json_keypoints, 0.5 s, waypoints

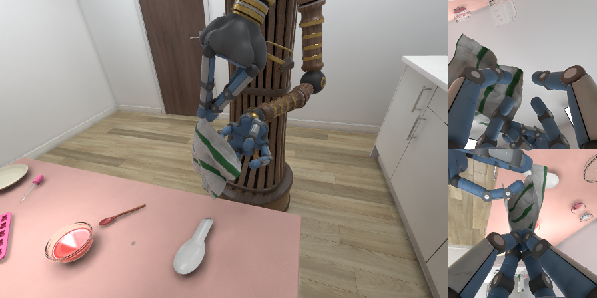R 771 201 1126, 30 -36 -88, 90 -20 39, 0, tips 0 -10 182, 10 0 184, -2 9 183, -12 -1 184. L 743 260 998, 96 25 13, -17 88 -45, 49, tips 0 35 179, 35 0 179, 0 -34 179, -35 0 178. Camera 1124 434 1309, -72 -41 -56, -46 89 -7
{"right": {"points": [734.4, 243.7, 1231.6, 761.8, 202.7, 1121.7, 779.8, 198.8, 1129.5], "thumb": [0.0, -9.8, 181.7], "index": [10.1, 0.3, 183.8], "middle": [-2.2, 9.3, 183.3], "ring": [-11.6, -0.7, 184.2]}, "left": {"points": [628.1, 229.7, 983.1, 737.2, 290.6, 982.9, 749.2, 229.7, 1013.8], "thumb": [0.0, 34.6, 178.8], "index": [34.9, -0.3, 178.5], "middle": [0.0, -34.4, 178.9], "ring": [-34.6, 0.2, 178.4]}}

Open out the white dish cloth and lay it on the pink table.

{"right": {"points": [734.1, 243.6, 1231.7, 761.5, 202.5, 1121.9, 779.5, 198.6, 1129.7], "thumb": [0.0, 9.1, 170.8], "index": [-19.0, 0.4, 168.5], "middle": [-0.5, -18.4, 168.3], "ring": [18.8, 0.2, 168.1]}, "left": {"points": [631.2, 231.1, 983.5, 740.3, 291.9, 982.9, 752.3, 231.0, 1013.9], "index": [35.4, 0.3, 178.9], "middle": [0.0, -34.5, 178.9], "ring": [-34.5, 0.4, 178.2]}}
